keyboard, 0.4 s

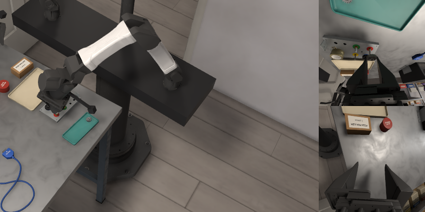R -463 1415 1265, 14 84 -53, -71 -29 -64, 75. L -186 1423 988, -48 87 10, -23 -2 -97, 27. Camera 2297, 11 80 59, 99 -13 0

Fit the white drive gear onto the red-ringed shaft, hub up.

L> a2 f7 w4 e1 l1 x10
